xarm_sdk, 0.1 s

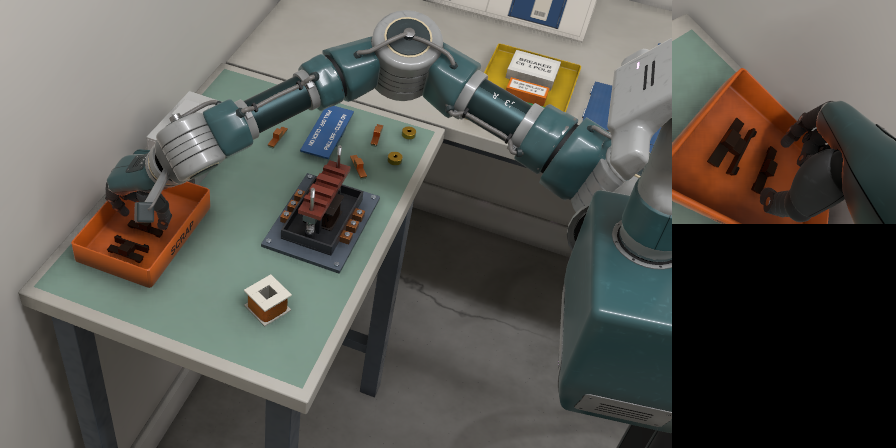R 720 -121 38, -3 -20 -98, 99 -16 0, 32, tips 15 15 124, 16 80 126, 7 44 71, -10 40 63, -21 39 57. Base. Camera 294 740 977, 11 -70 -71, -97 -22 7
arm.set_servo_cartesian([720.1, -121.5, 37.6, 179.8, 11.7, 80.7])
arm.set_gripper_position(280)
arm.move_thumb(15.4, 15.0, 124.3)
arm.move_index(15.8, 79.8, 125.5)
arm.move_middle(6.7, 43.6, 71.1)
arm.move_ring(-9.9, 40.1, 63.1)
arm.move_little(-21.1, 39.4, 57.1)
base.move(0.0, 0.0, 0.0)

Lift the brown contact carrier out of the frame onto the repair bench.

arm.set_servo_cartesian([698.5, -129.3, 78.8, 179.8, 11.7, 80.7])
arm.set_gripper_position(396)
arm.move_thumb(14.9, 5.8, 124.3)
arm.move_index(15.2, 87.6, 125.5)
arm.move_middle(6.7, 43.7, 74.8)
arm.move_ring(-9.9, 40.2, 65.7)
arm.move_little(-21.3, 39.4, 59.7)
